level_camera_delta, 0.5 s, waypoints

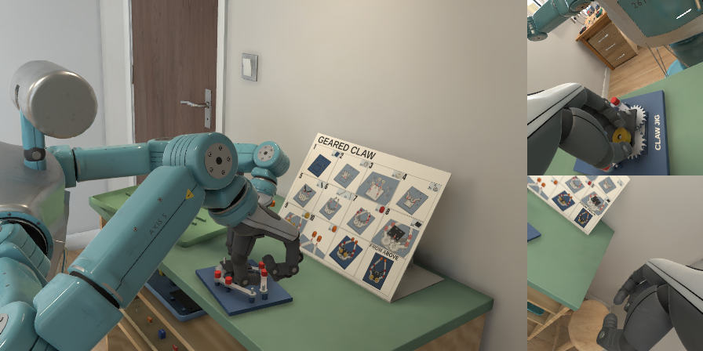R 21 367 654, 0 100 0, 90 0 44, 8, tips 18 30 107, 18 63 108, 6 43 74. L -25 517 1064, 0 100 -1, 44 1 90, 15, tips 15 -32 124, 24 -63 125, 6 -62 124. Base. Camera 574, 1 30 95, 100 -5 0

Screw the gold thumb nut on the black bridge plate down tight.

R500500500500500500500t500499500i500500500m500500500 L498500499501521501485t501483495i499509497m500507497 B500500500
